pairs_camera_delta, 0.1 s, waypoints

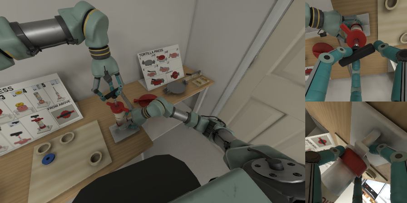R -157 122 626, -79 41 46, 25 89 -38, 61, tips 0 -33 146, 31 18 147, -37 27 148. L -167 -40 463, 0 72 69, -60 55 -58, 37, tips 0 46 148, 14 -9 148, -14 -9 147. Base. Camera 574, 0 -72 -69

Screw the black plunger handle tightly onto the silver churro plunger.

R: position x=+1 y=+0 z=+0 rotation rx=+0.8 ry=+0.7 rz=+0.2 grip=-15 thumb thumb_x=+0 thumb_y=+16 thumb_z=-5 index index_x=-1 index_y=+1 index_z=+0 middle middle_x=+18 middle_y=-16 middle_z=-4 | L: position x=-1 y=+5 z=+2 rotation rx=+0.0 ry=+0.4 rz=+0.3 grip=-15 thumb thumb_x=+0 thumb_y=-2 thumb_z=+0 index index_x=-16 index_y=+5 index_z=-7 middle middle_x=+15 middle_y=+3 middle_z=-6 | base forward=+0 left=+0 turn_left=+0.0
